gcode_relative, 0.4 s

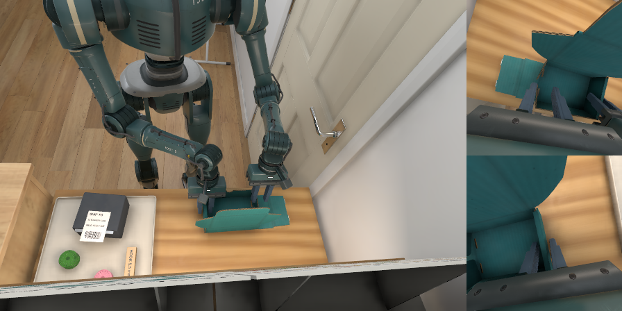R 469 4 40, 34 -9 -94, -24 -97 0, 22. L 508 167 105, 33 -13 -94, -21 -97 6, 30. Base. Camera 763 -159 875, -46 32 -83, 36 92 16

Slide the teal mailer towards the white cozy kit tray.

T1 G91 G1 X2.2 Y-0.1 Z-1.8 A0.0 B0.0 C0.0 S0.3
T2 G91 G1 X0.0 Y0.0 Z0.0 A0.0 B0.0 C0.0 S59.7
